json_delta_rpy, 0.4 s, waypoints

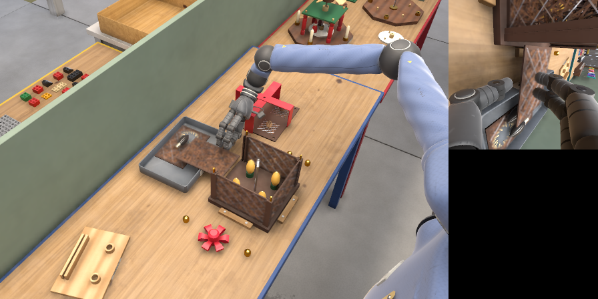R 819 -381 62, -9 78 -62, -6 61 79, 37, tips 0 -30 177, 15 29 179, -15 29 178. Base. Camera 172 504 1161, 41 -56 -72, -79 -61 2

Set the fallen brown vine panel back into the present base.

{"arm": {"position": {"x": -2.9, "y": 26.4, "z": -14.3}, "thumb": {"thumb_x": 0.0, "thumb_y": -0.1, "thumb_z": 0.0}, "index": {"index_x": 0.0, "index_y": 0.1, "index_z": -0.1}, "middle": {"middle_x": 0.0, "middle_y": 0.1, "middle_z": -0.1}}}
